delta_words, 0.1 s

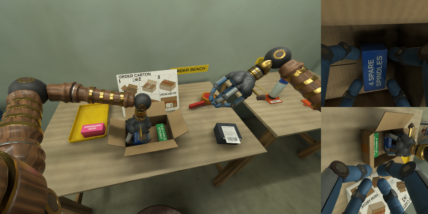R 263 426 464, -70 71 -13, -62 -50 60, 19, tips 0 -19 179, 20 0 179, 0 20 179, -20 0 179. L -141 683 430, -21 98 -4, -55 -15 -82, 74, tips 0 47 178, 47 0 179, 0 -47 178, -47 0 178. Base. Head 9 45. Camera 729, 0 71 71, 100 0 0

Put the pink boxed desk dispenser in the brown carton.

R right 0 tipaway 0t500500500i500500501m500500500r500500501 L up 29 tipaway 0 open 3t500501500i500500500m500498500r498500500 B500500500
